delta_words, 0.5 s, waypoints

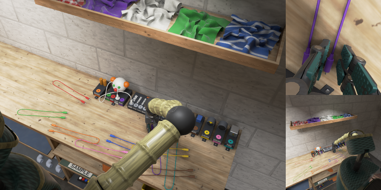R 51 1390 955, 1 100 0, -100 1 3, 25. Camera 2249, 0 75 66, 100 0 0

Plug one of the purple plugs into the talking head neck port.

R up 4 tipaway 0 close 25
